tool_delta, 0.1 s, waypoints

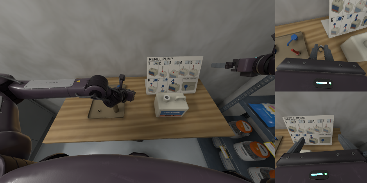R 419 270 381, -10 57 81, 99 0 12, 110. L -45 464 370, 29 67 69, 93 -2 -37, 20. Base. Camera 1511, 0 78 62, 100 0 0

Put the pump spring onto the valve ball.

R500501500500500500500 L518551504492503508494 B499499500
